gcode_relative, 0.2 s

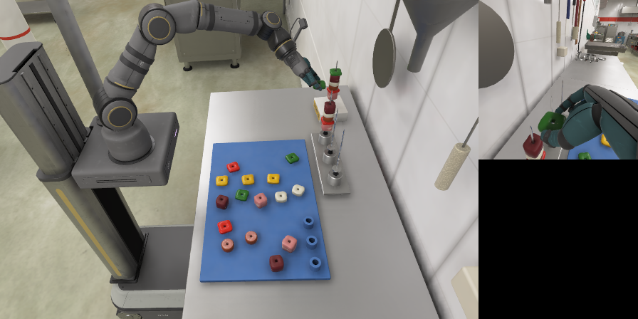R 643 72 248, 68 0 -73, 0 -100 0, 18, tips 14 21 105, 12 66 105, 6 37 56. Base. Camera 463 -767 794, -6 70 -71, 100 1 -7

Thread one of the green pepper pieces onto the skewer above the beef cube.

G91 G1 X22.3 Y0.6 Z-1.1 A0.0 B0.0 C0.0 S3.0
